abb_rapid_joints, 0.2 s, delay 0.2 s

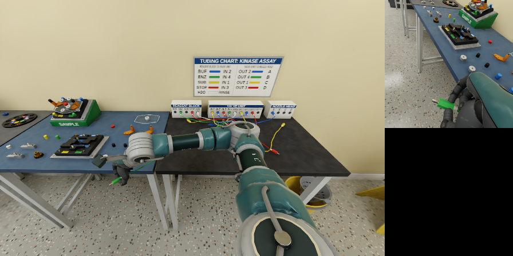R joints 69 56 -74 119 -125 63 -106, 524 -93 78, -5 35 -93, 100 -2 -6, 0, tips 17 36 106, 19 57 107, 6 45 63, -10 44 56, -22 42 51. Torso joints 664. Base. Head -45 36. Camera 115 -68 551, 57 -57 -59, -71 -71 0
MoveAbsJ [68.7,56.3,-73.9,119.0,-124.8,63.2,-106.0], vmax, fine, tool0;
g_MoveTo 0.5;
Set_thumb [17.1,35.6,105.9];
Set_index [18.6,56.9,106.6];
Set_middle [6.4,45.2,62.6];
Set_ring [-10.1,43.6,55.9];
Set_little [-21.9,41.7,50.9];
Set_torso [663.8];
Set_base [0.0,0.0,0.0];
Set_head [-44.9,36.0];

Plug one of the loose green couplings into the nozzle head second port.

MoveAbsJ [68.8,59.3,-72.9,120.4,-122.1,61.3,-108.2], vmax, fine, tool0;
g_MoveTo 0.0;
Set_thumb [23.0,55.6,94.8];
Set_index [23.0,39.0,95.0];
Set_middle [6.4,45.1,62.7];
Set_ring [-10.1,43.7,55.8];
Set_little [-22.2,41.5,51.0];
Set_base [0.0,-0.1,0.0];
